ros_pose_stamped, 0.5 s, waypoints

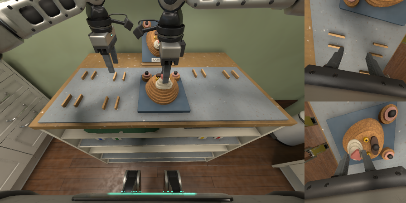R 423 -46 130, 0 0 -100, 100 1 0, 34. L 499 160 129, 0 0 -100, -100 -2 0, 60. Base. Head 0 50. Camera 117 0 352, 64 0 -77, 0 -100 0
right_pose: {position: {x: 0.4235, y: -0.0458, z: 0.1305}, orientation: {x: 0.703, y: 0.711, z: -0.003, w: 0.001}}
right_gripper: {position: 0.0338}
left_pose: {position: {x: 0.4993, y: 0.1597, z: 0.1295}, orientation: {x: -0.713, y: 0.701, z: 0.001, w: 0.002}}
left_gripper: {position: 0.0596}
base: {forward: 0.0000, left: 0.0000, turn_left: 0.000}
head: {pan: 0.001, tilt: 0.872}

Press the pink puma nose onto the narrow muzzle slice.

right_pose: {position: {x: 0.4236, y: -0.0486, z: 0.1423}, orientation: {x: 0.703, y: 0.711, z: -0.003, w: -0.001}}
right_gripper: {position: 0.0322}
left_pose: {position: {x: 0.4993, y: 0.1596, z: 0.1294}, orientation: {x: -0.713, y: 0.702, z: 0.001, w: 0.002}}
